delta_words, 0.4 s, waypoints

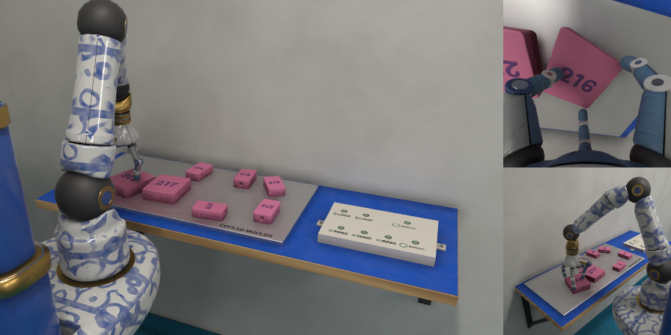R -361 539 1209, 0 100 0, -76 0 65, 101, tips 0 -48 146, 60 25 147, -59 24 147. Base. Camera 584, 0 40 92, 100 0 0

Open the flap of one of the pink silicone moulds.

R right 2 down 14 near 2 tipaway 2 tipleft 3 open 18t500470497i494508500m504509500 B500500500
